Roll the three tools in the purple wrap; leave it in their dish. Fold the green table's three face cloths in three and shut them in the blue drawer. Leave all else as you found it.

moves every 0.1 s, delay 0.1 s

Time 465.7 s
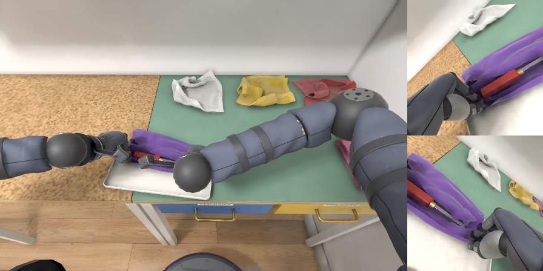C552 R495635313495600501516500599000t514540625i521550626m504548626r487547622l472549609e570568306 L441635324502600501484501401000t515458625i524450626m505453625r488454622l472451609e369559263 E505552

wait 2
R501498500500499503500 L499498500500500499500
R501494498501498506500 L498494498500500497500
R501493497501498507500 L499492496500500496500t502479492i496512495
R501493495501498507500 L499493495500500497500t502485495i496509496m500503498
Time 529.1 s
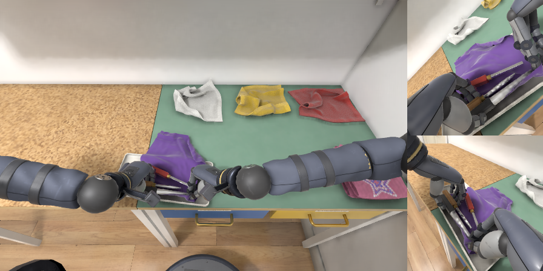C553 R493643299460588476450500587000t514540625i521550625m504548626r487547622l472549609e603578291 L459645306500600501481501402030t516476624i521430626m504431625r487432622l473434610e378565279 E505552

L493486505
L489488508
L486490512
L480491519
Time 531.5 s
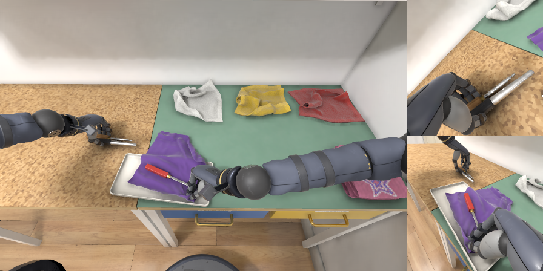C552 R493643299460588476450500587000t514540625i521550625m504548626r487547622l472549609e603578292 L410648353500600501481501402030t516476624i521430626m504431625r487432622l473434610e372557269 E505552

hold
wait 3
L501499499
hold
L500499499t500472491
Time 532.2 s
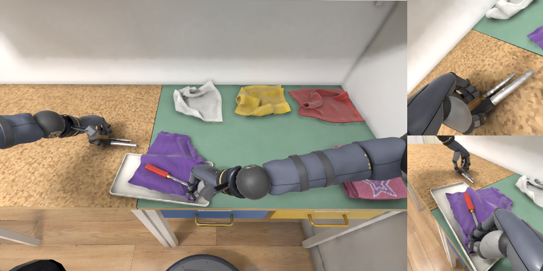C553 R493643299460588476450500587000t514540625i521550625m504548626r487547622l472549609e603578291 L410648352500600501481501402030t516476624i521430626m504431625r487432622l473434610e372557269 E505552

hold
hold
Lm500508497
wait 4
Lt500481495i500511497m500506498r500503499
Lt500495499i500503499m500501499r500501500
Lt500501500i500499500m500499500r500499500l500499500
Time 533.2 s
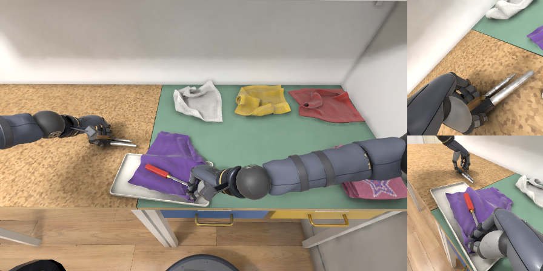C552 R493643299460588476450500587000t514540625i521550625m504548626r487547622l472549609e603578292 L410648352500600501481501402030t516476624i521430626m504431625r487432622l473434610e372557268 E505552

Lt500502500i500497500m500497500r500497500l500497500
Lt500502500i500496500m500496500r500496500l500496500
Lt500505500i500495500m500495500r500493500l500493500
Lt499504500i500497500l500490500
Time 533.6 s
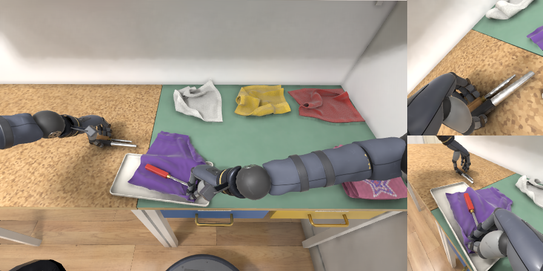C552 R493643299460588477450500587000t514540625i521550625m504548626r487547622l472549609e603578292 L410648352500600501481501402038t516479625i522426625m504427625r487429622l473431610e372557268 E505552

Lt499502500
hold
hold
hold
Lt500499500
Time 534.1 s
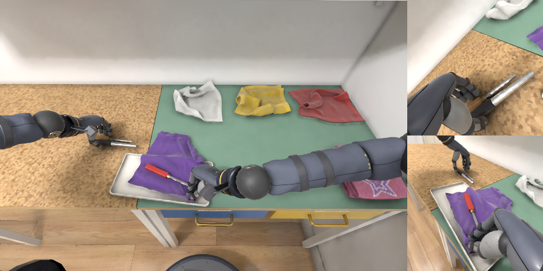C552 R493643299460588476450500587000t514540625i521550625m504548626r487547622l472549609e603578292 L410648352500600501481501402042t515482625i522424626m504424625r487424622l473422610e372557268 E505552

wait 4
L500500500
hold
hold
L501493500
L501485499
L502483499
L503485497
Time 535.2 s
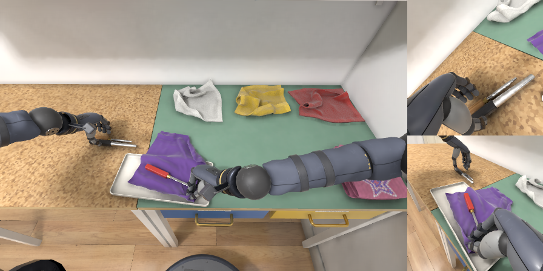C552 R493643299460588476450500587000t514540625i521550625m504548626r487547622l472549609e603578292 L410643352500600501481501402042t515482625i522424626m504424625r487424622l473422610e371556266 E505552

L508488491500502500500
L511490484
L517491475500502500500
L521492468500503500500
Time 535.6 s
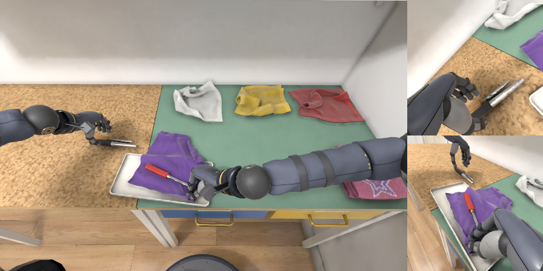C553 R493643299460588476450500587000t514540625i521550625m504548626r487547622l472549609e603578291 L415639345500600501479501402042t515482625i522424626m504424625r487424622l473422610e369556261 E505552

L524494464500503500500
L525495464500503500500
L524497468499503500500
L523500472499503500500
